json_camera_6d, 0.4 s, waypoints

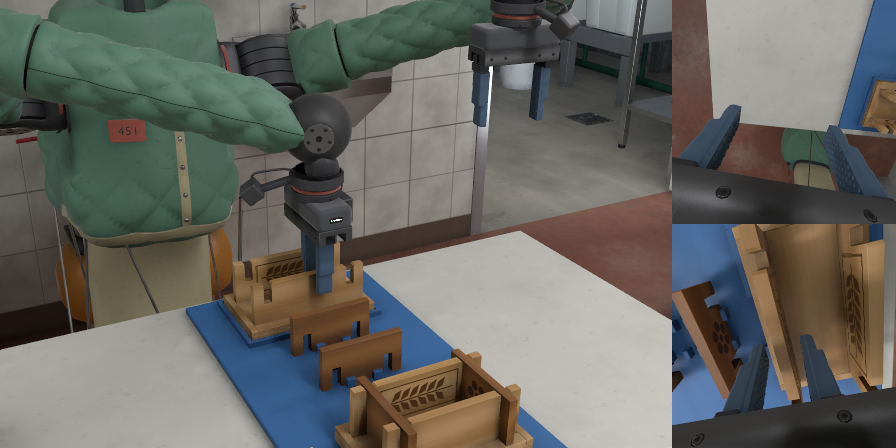R -25 72 1127, 0 91 41, -44 -37 82, 30. L 235 -151 1146, 0 91 41, -94 14 -31, 76. Camera 597, 0 -91 -41
{"right": {"position": [-0.025, 0.072, 1.127], "rotation": [-0.896, 0.182, -0.404, -0.444, -0.367, 0.818], "gripper": 0.030}, "left": {"position": [0.235, -0.151, 1.146], "rotation": [0.340, 0.383, -0.859, -0.941, 0.140, -0.309], "gripper": 0.076}}

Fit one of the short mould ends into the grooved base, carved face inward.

{"right": {"position": [-0.023, 0.042, 1.111], "rotation": [-0.896, 0.182, -0.404, -0.444, -0.366, 0.818], "gripper": 0.030}, "left": {"position": [0.235, -0.151, 1.147], "rotation": [0.340, 0.383, -0.859, -0.941, 0.140, -0.309], "gripper": 0.076}}
